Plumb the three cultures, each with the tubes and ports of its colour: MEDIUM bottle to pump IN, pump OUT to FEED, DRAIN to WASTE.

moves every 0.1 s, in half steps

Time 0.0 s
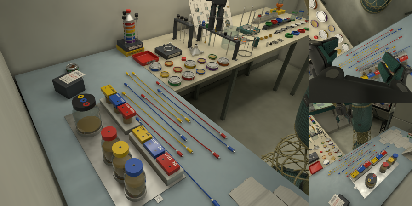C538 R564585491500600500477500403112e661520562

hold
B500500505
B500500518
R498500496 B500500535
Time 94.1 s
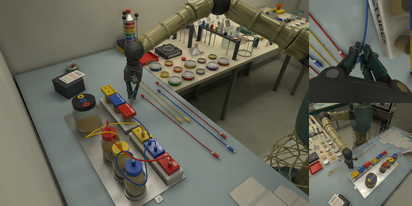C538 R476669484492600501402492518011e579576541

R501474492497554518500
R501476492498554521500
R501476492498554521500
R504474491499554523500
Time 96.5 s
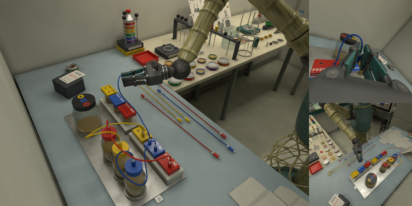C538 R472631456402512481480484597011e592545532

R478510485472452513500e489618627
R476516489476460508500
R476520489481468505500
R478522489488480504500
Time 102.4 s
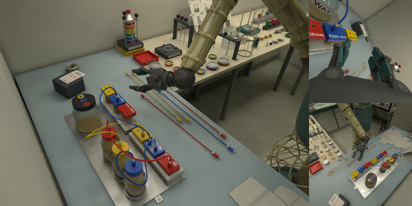C538 R484637466422537550513432572060e592532496

R515492527520502448500
R513496533515494446500
R510502534512484447500
R509506533509476450500
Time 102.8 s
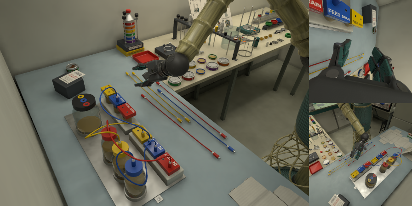C538 R486637471437556553486424563060e596529502

R508508529506470451500
R507510526504466452500
R506512524503462454500
R505514521502460456500
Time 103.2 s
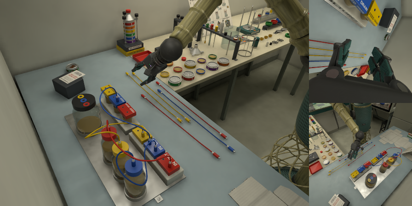C538 R488639478451577541441436550060e597532518

R505514521501458460500
R504516519500456461500
R504516519499454463500
R505516515501454464500
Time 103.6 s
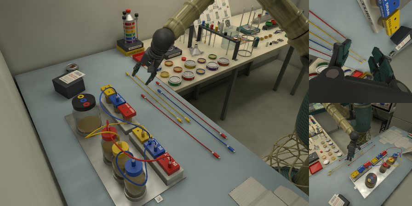C538 R489643482465590527413458526060e596540533

R504518512500452466500
R505518510497450469500
R504518512496450471500
R504518512496450473500
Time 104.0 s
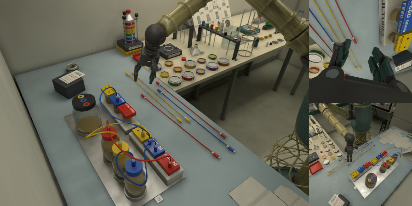C538 R490646485480597515402481491060e594550543

R503518508496448473500
R503520508495448474500
R503522508493450478500
R504526506492456482500
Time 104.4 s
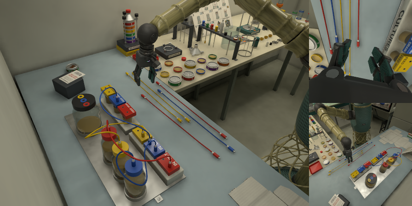C538 R491651487495600506411498455060e590560548

R502528505492464486500
R501528503495474492500
R503526503498486495500
R502520501499494497500
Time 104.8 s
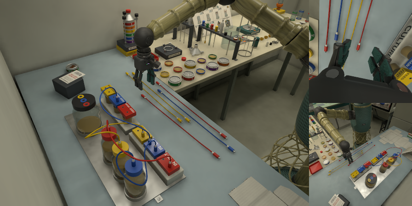C538 R491656488501600501421502439060e588567550

R502514501
hold
hold
hold
